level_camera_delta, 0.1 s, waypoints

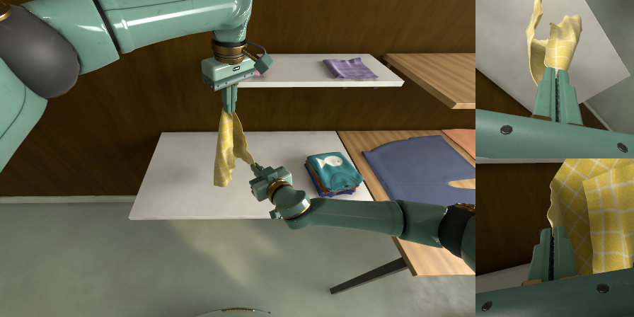R 57 475 389, -39 32 87, -90 9 -43, 2. L -21 269 419, -3 100 4, -78 0 -62, 2. Base. Head 0 48. Camera 1444, 0 74 67, 100 0 0

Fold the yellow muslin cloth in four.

R512488496495491490498 L490501497500529501498 B500500500 E499500
